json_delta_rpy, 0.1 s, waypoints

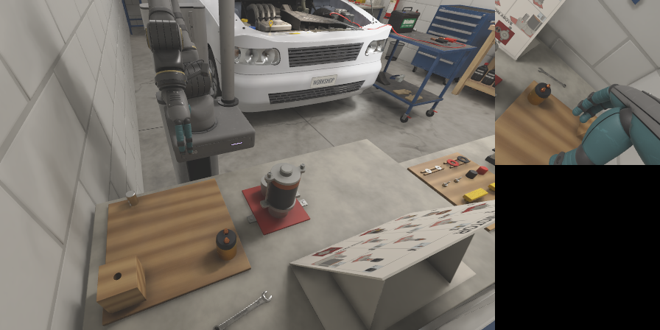R 351 -73 1061, 0 1 -100, 99 -15 0, 55, tips 13 6 105, 18 73 106, 3 73 105. Base. Camera 799 -112 1379, -68 30 -67, 37 93 4

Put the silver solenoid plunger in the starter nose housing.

{"arm": {"position": {"x": -21.7, "y": -55.6, "z": -9.2}, "rotation": {"roll": -0.8, "pitch": 0.3, "yaw": -0.7}, "grip": 0.69, "thumb": {"thumb_x": 0.1, "thumb_y": -0.4, "thumb_z": 0.0}, "index": {"index_x": 0.0, "index_y": 0.2, "index_z": 0.0}, "middle": {"middle_x": 0.0, "middle_y": -0.7, "middle_z": -0.4}}}
